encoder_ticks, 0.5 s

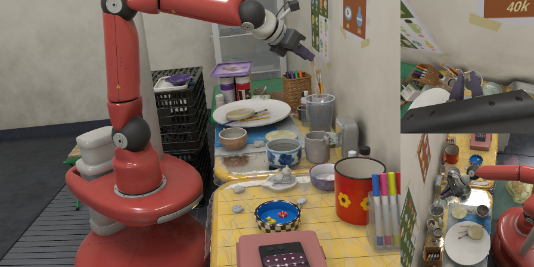R joints -21 -1 19 107 47 35 -62, 411 421 747, 24 74 -62, 95 -31 0, 15. Torso joints 140. Camera 1093 -564 1010, -72 59 -37, 66 74 -12
1805,2038,2261,3268,2578,2445,1347,15,140

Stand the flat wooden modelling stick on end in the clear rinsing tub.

1820,2080,2286,3379,2762,2346,1124,0,140
